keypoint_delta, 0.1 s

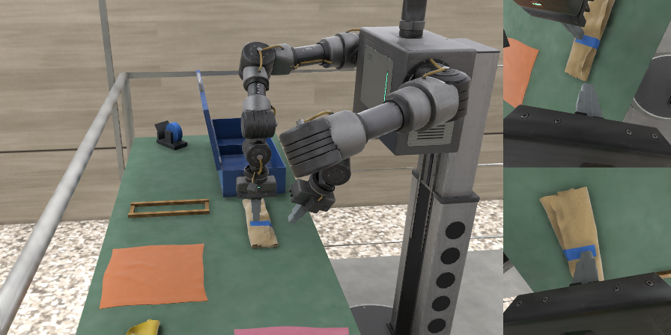R 13 744 1293, 0 100 0, -99 0 -10, 0. L 114 691 1192, -46 85 25, 88 40 25, 0. Base. Camera 786, 0 41 91, 100 0 0

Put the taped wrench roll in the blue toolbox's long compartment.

R501489500513500503487500500 L500500500 B500500500
